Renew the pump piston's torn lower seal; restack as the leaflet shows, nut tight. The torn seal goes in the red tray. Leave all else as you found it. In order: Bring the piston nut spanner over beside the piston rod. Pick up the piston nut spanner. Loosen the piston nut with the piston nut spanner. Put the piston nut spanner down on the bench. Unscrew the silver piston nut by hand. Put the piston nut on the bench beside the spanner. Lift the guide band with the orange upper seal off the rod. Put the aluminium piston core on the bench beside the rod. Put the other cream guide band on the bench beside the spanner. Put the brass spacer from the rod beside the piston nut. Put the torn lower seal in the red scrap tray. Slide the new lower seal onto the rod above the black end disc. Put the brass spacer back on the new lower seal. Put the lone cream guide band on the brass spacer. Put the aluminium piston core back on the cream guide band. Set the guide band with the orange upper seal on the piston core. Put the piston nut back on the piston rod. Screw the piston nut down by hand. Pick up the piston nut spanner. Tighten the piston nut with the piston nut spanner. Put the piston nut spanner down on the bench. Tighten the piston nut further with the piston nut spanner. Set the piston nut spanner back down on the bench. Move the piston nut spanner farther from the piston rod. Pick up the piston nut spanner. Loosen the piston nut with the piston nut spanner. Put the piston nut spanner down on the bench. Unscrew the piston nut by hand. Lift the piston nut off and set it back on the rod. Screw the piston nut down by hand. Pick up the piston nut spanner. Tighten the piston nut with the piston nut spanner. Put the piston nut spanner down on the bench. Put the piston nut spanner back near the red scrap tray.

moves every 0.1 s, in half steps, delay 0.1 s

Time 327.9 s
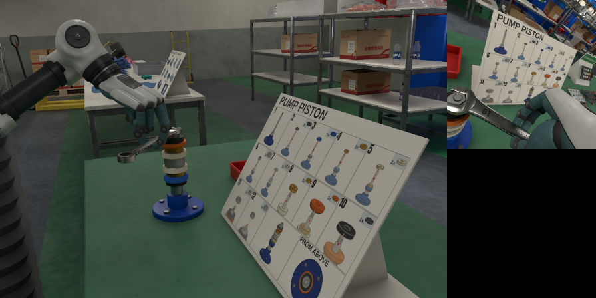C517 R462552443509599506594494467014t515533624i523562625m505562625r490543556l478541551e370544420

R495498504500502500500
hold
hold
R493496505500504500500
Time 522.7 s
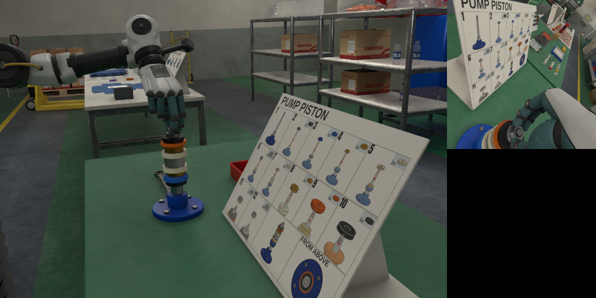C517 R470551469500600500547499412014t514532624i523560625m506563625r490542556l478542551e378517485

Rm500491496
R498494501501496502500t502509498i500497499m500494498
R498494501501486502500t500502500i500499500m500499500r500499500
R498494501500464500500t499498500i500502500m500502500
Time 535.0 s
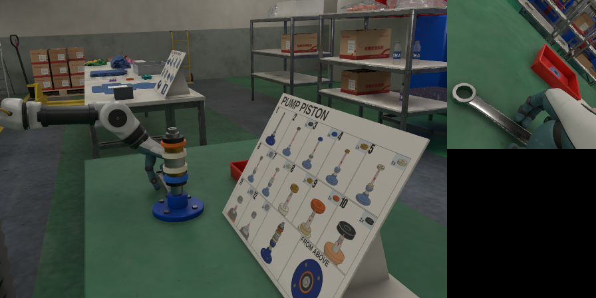C517 R459598504504600495595497533032t515523624i524570625m506570626r490540566l478539559e356537485

hold
hold
hold
hold
hold
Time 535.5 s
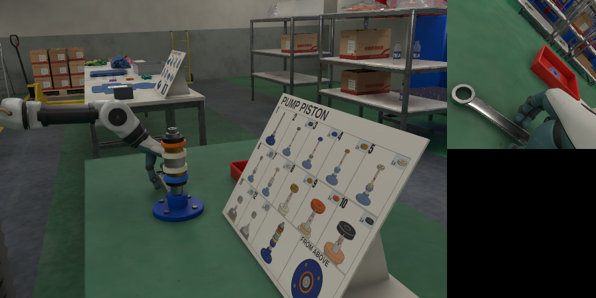C517 R459597504504600495595497533032t515523625i524570625m506570626r490540566l479539559e356537484

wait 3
R498496501t500507499i500496500m500494499
hold
Rt500506500i500496501m500494500
Rt500503500i500496500m500495500
Rt500503500i500495500m500495500
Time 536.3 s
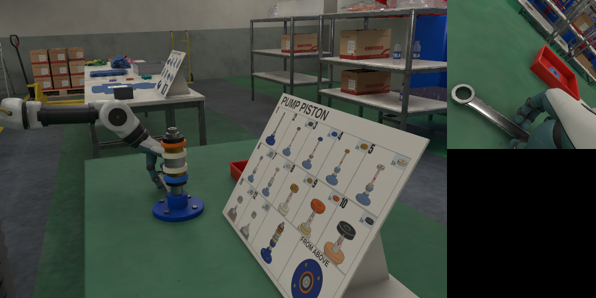C517 R459597504504600495595497533019t515530624i524565626m506563626r490540566l478539559e356537484

R498496501t500499500i500494500m500499500
Ri500495500
Rt500505499i500499499m500497499
Rt501514496i499497498m500494497r500501498l500500499
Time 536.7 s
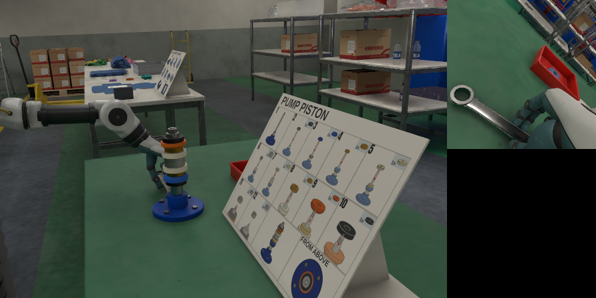C517 R459597504504600495595497533018t515528625i524561626m506562626r490540566l478539559e356537484

Rt502520494i499494498m499491497r500500497l501500497
R498492501t502520493i498492497m499491496r500500497
R498486501t502518494r500500497l501501497
R498480501m500490496r500500497
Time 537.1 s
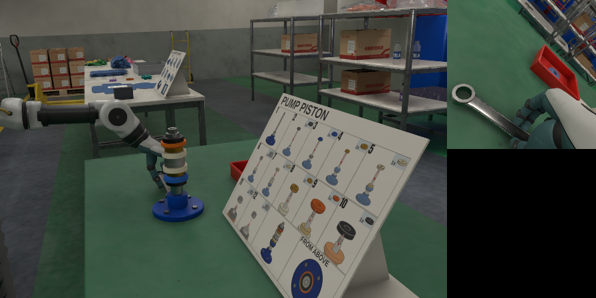C517 R459597504504600495595498533015t515532624i523562625m506562625r490540563l479539556e356537484

R498474501r500500497l500500498
R498474501r500500497l500500498
hold
Rr499501498l500501498
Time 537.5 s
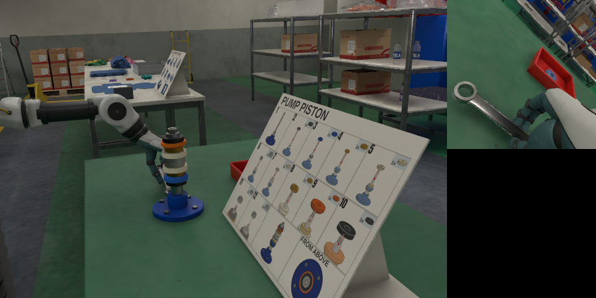C517 R459593504504600495595497533015t515532624i523562625m506561625r491540559l479540553e356538484

R498494501
hold
Rt501521493i499490497m499489495r500501499l500501499
R495494509t502523491i499489496m499488494
R493492516t502524491m499487494r500501499
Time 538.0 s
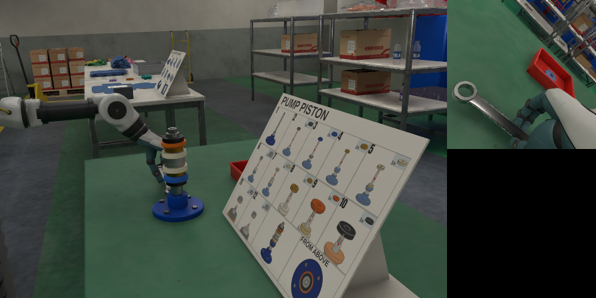C517 R459593504504600495595497533015t515532624i523562625m506561625r490541557l478541552e356538484

R489490526r500501499
R488488530
R489490528
R492490523
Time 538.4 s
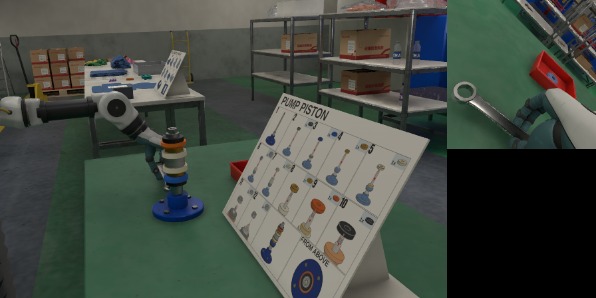C517 R458592508504600495595497533014t515532624i523561625m506561625r490542556l478541551e355538486

hold
hold
hold
R488486492500492500500
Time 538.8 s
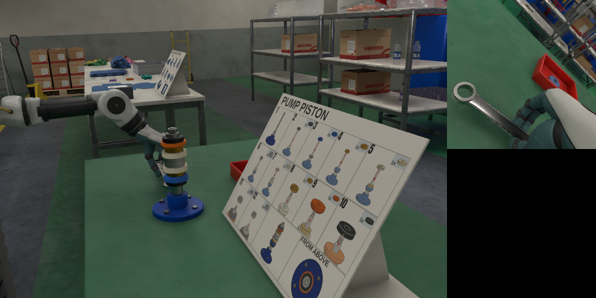C517 R457592511504600495595497533014t515532624i523561625m506561625r490542556l478541551e354538488

R477476481502484499500
R459456460502468499500
R442442445502456499500
R430428431502444499500
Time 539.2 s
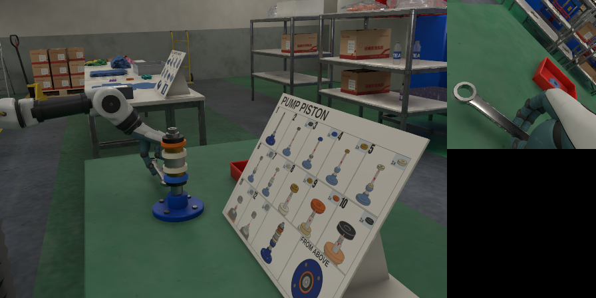C517 R452587506505600497589497545014t515532624i523561625m506561625r490542556l478541551e349542477

R426424430503440501500
R430422431503440501500
R438426436503444501500
R453430441501450502500
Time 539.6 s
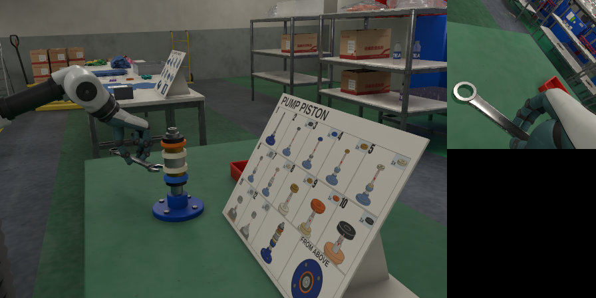C517 R440575494507600500569496572014t515532624i523561625m506561625r490542556l478541551e346541456

R469434448501456502500
R480434450501460502500
R487436449501462502500t501524491
R495442455501466502500
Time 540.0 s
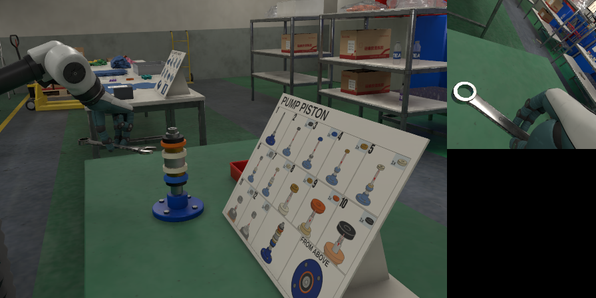C517 R433563483506600502543496590014t515532624i523561625m506561625r490542556l478541551e348529433

R503450464501472502500
R517460478500482500500
R525470488500490500500
R525482499
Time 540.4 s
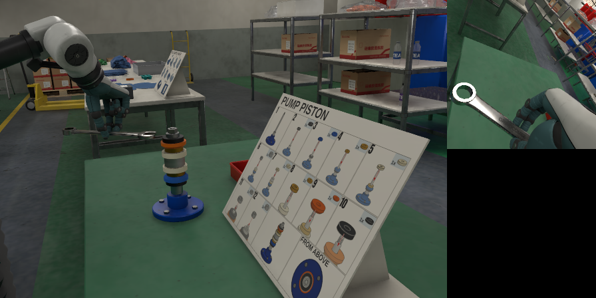C517 R434553475505600503525496597014t514532624i523561625m506561625r490542556l478541551e353518425

R518488502
R509494501
hold
hold
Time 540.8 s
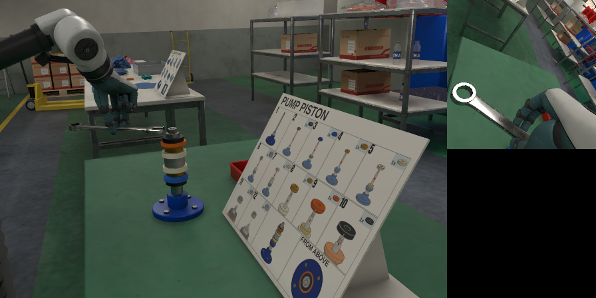C517 R438551475505600503524495597014t514532624i523561625m506561625r490542556l478541551e357518429

hold
R501496502
R503496501497502499500
R509494501
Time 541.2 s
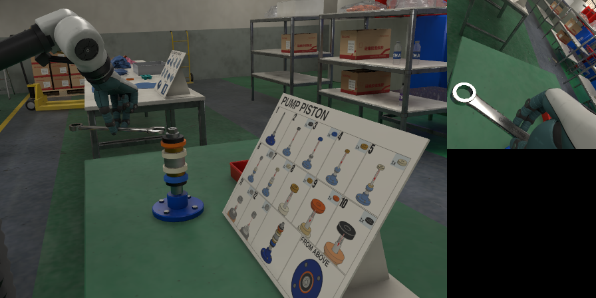C517 R438551475505600503524496597014t514532624i523561625m506561625r490542556l478541551e357519429

R511494502496502500500
R516494502
R516496502
R515496500
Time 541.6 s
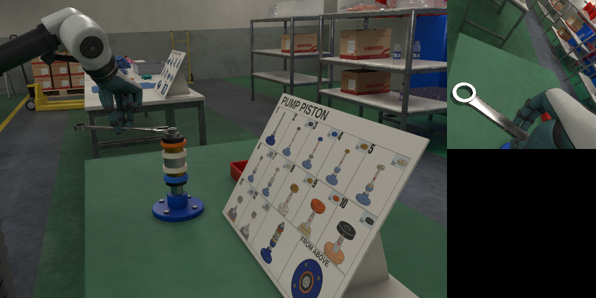C517 R441551475505600501525498597014t514532624i523561625m506561625r490542556l478541551e359520432

R509496501
R503494501
hold
hold
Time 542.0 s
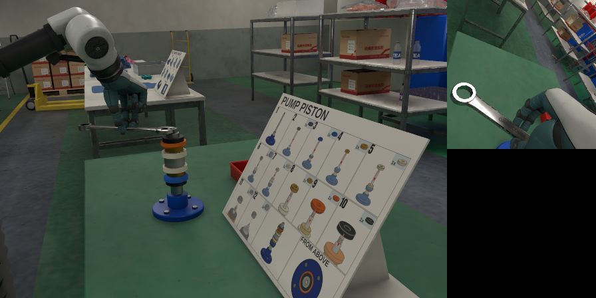C517 R443551475505600501525498597014t514532624i523561625m506561625r490542556l478541551e361520435

hold
R503496501t502527489i498489496m500486493
R507496502503500501500t503529488i498488496m499485492
R514496503503502503500i498487496m499484492
R516496507501506504500
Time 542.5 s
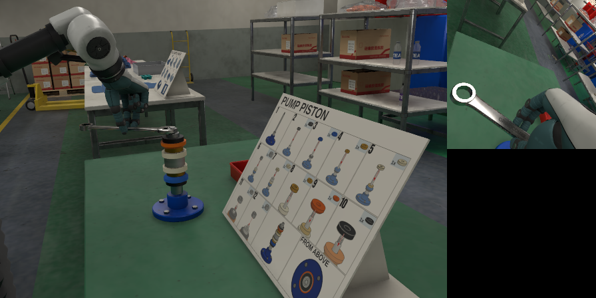C517 R444551475505600502525497597014t514532624i523561625m506561625r490542556l478541551e362520436

R514496514501516502500
R511496523500526500500
R512494530499538498500
R516494535499544498500
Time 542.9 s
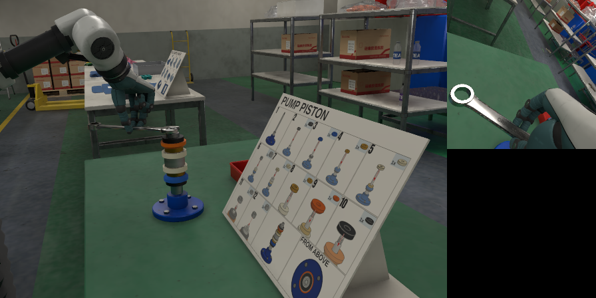C517 R447552478503600502537497593014t515532624i523561625m507561625r490542556l478541551e363521439

R518496536497548499500
R521496537498546501500
R520494529500538500500
R514494520499528498500
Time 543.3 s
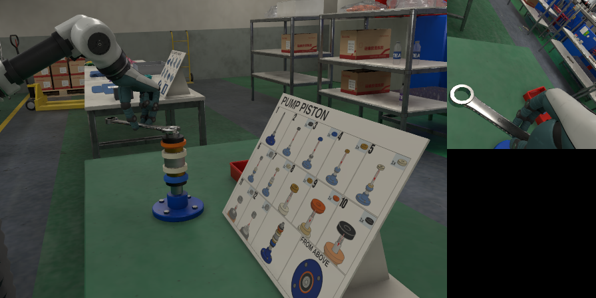C517 R451551485503600501565498576014t515532624i523561625m507561625r490542556l478541551e362528449

R506496510
R501496504499506498500
hold
hold
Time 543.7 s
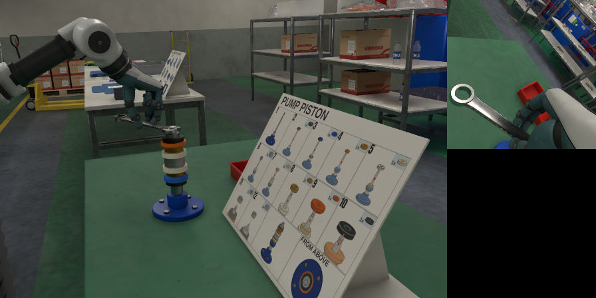C517 R452551486504600500570497571014t515532624i523561625m507561625r490542556l478541551e361529451

R501494504498504501500
R506494509498510501500
R511494513498518501500
R515496516500524500500
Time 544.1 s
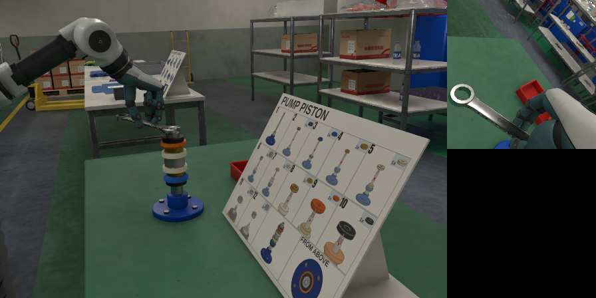C517 R453551487503600499574498567014t515532624i523560625m507561625r490542556l478541551e362530454

R519496516500528500500
R519496516498528501500
R516496513497524499500
R510494509497516499500
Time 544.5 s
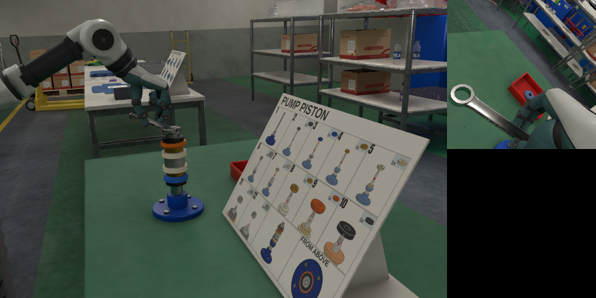C517 R456551490502600499584499554014t515531624i523560625m507560625r490542556l478541551e363531460

R504496505500508500500
R501494502500504500500t503530487
Ri499489496
hold
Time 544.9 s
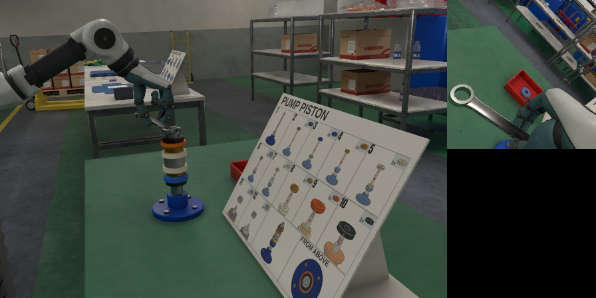C517 R457551490502600499587499549014t515531624i523560625m507560625r490542556l478541551e363532464

hold
R503496503500504500500
R507496506500510500500
R514494508498516501500
R517494511498520501500
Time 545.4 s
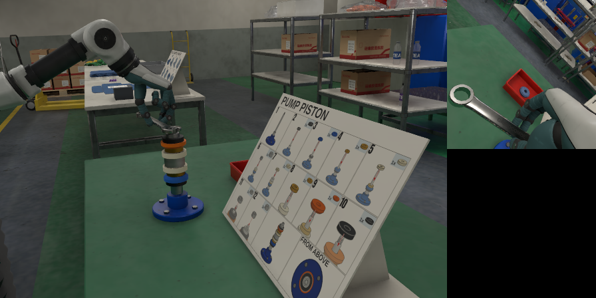C517 R458552491502600499589499546014t515531624i524560625m507560625r490542556l478541551e363532465

R516494509498520501500
R511496506500516500500
R506496504
R501496502500504500500
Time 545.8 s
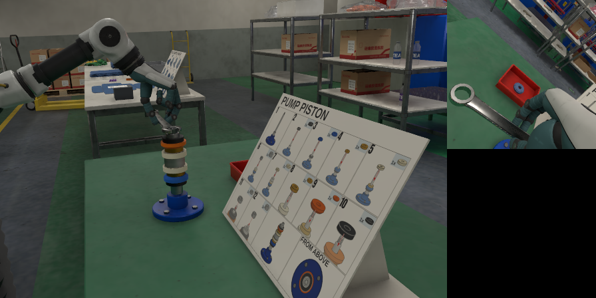C517 R461551492501600498594500535014t515531624i524560625m507560625r490542556l478541551e365531471

hold
hold
R501494502499504498500
R506494504499510498500
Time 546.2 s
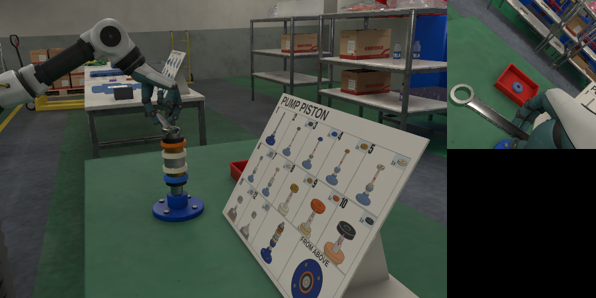C517 R462551492501600498595500533014t515531624i524560625m507560625r490542556l478541551e365531471

R513496506499518498500
R520494507501524497500
R519494505501522497500
R515494505499518498500
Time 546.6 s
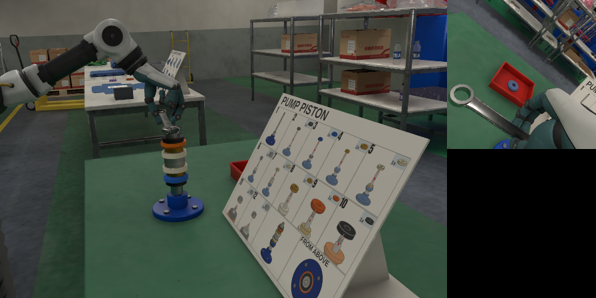C517 R464551493502600498597499523014t515531624i524560625m507560625r490542556l478541551e366531475

hold
hold
hold
R503496501500504500500
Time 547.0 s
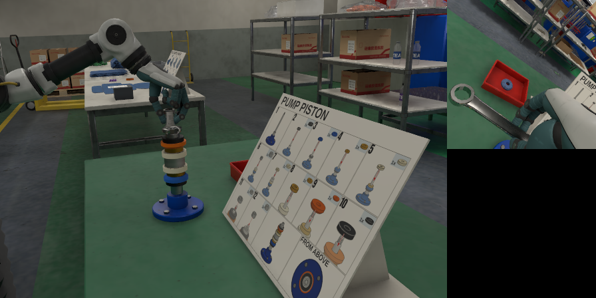C517 R466551493502600498599498514014t515531624i524560625m507560625r490542556l478541551e367530478

R508496503500510500500
R516494502499520498500
R520494503499524498500
R520494503500522500500
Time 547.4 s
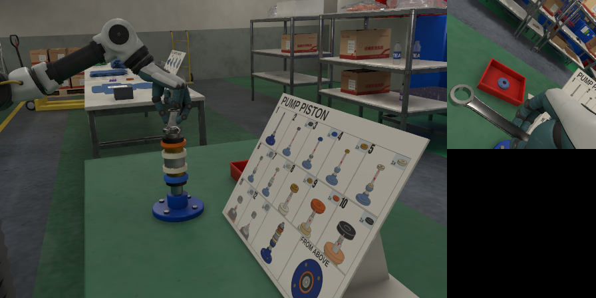C517 R468551494502600497600498506014t515531624i524560625m507560625r490542556l478541551e368529480

R513496501500518500500
R507494502
hold
hold
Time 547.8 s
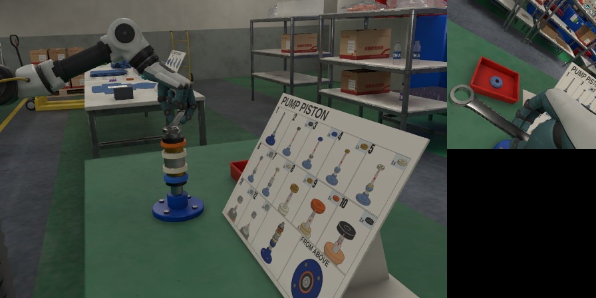C517 R471552494502600497600498495014t515531624i524560625m507560625r490542556l478541551e370527484

hold
R503494501500504500500
R509494501500510500500
R517494500499520498500
R521494498499524498500
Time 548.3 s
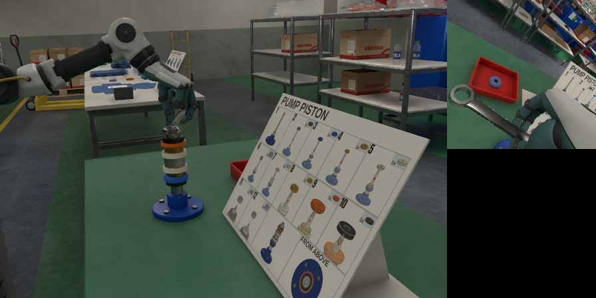C517 R471552494501600497600499493014t515531624i524560625m507560625r490542556l478541551e370526484

R519494499500524500500
R514494499500518500500
hold
R502494499
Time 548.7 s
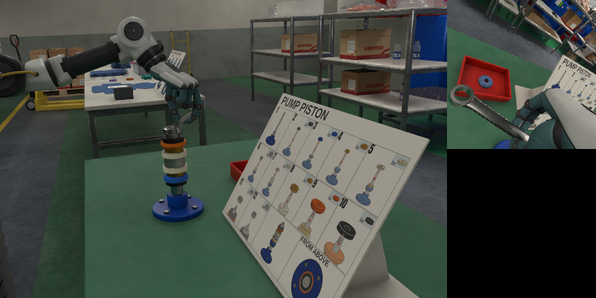C517 R475552493501600497597499478014t515531624i524560625m507560625r490542556l478541551e373522488

hold
hold
R504494499500504500500t504531487m499486493
R508494499500510500500
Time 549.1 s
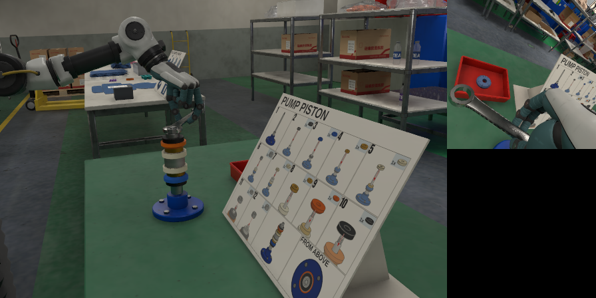C517 R475551493501600497597498476014t515531624i524560625m507560625r490542556l478541551e374522488

R516494496499518498500
R519494495499524498500
R517494495500522500500
R513494495500516500500
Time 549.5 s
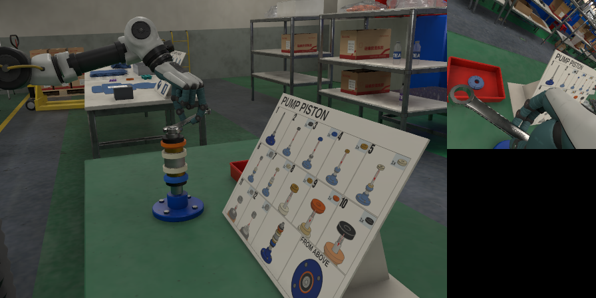C517 R478552492501600497593498464014t515531624i524560625m507560625r490542556l478541551e376518490

R506494498500508500500
R502494499
hold
hold
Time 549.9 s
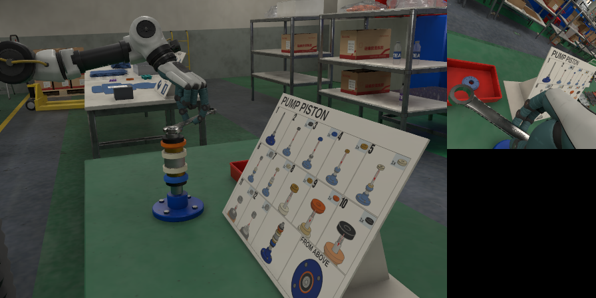C517 R480552492500600497591499459014t515531624i524560625m507560625r490542556l478541551e378515492

R498494501501498497500
R494494502499496496500
R495494504499494496500
R494496507
R497496510
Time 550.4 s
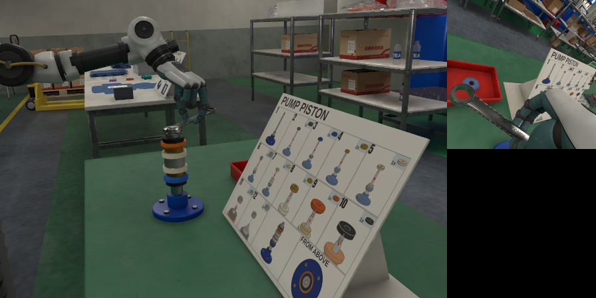C517 R479551492502600496592497461014t515531624i524560625m507560625r490542556l478541551e377517491

R497494514
R500494515
R499494513
hold
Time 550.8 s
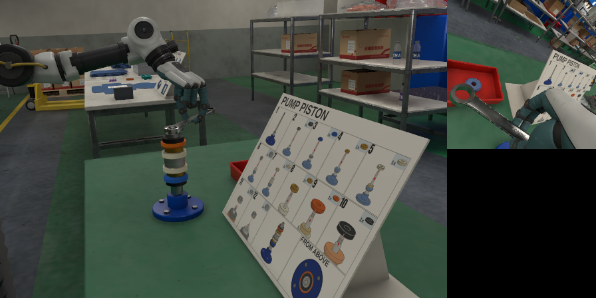C517 R479551494502600496592497462014t515531624i524560625m507560625r490542556l478541551e377517492

Rt505531487i497488496m498485493
hold
hold
R498496505t505529488m500486493
R498494511t504528489i499488496m500486493
